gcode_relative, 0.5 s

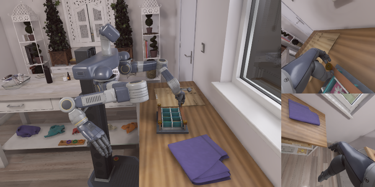R 140 -527 202, 0 0 -100, 96 -27 0, 96, tips 15 -12 123, 21 106 124, 4 106 125, -13 107 122, -28 104 102. L 514 160 93, 2 4 -100, -35 -94 -4, 32, tips 15 -23 124, 24 -70 125, 6 -70 125, -10 -40 66, -21 -39 59. Base. Camera 474 -1163 755, -18 90 -40, 98 18 -5

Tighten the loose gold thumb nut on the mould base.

T1 G91 G1 X0.1 Y-0.3 Z-0.2
T2 G91 G1 X-2.0 Y0.0 Z0.9 A0.1 B0.1 C-17.3 S20.0
T2 M100 (thumb) 0.1 -2.2 0.1
T2 M100 (index) -0.5 8.5 -0.5
T2 M100 (middle) 0.8 9.1 0.1
